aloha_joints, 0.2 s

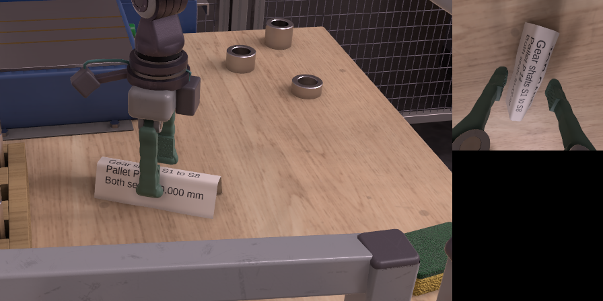R joints -29 69 72 0 39 -37, 446 244 942, 0 0 -100, 91 -42 0, 58. Camera -295 372 1443, 81 -23 -53, -24 -97 5
[-0.499, 1.207, 1.263, 0.005, 0.674, -0.642, 0.58]

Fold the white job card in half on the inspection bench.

[-0.487, 1.222, 1.232, 0.056, 0.711, -0.665, 0.19]
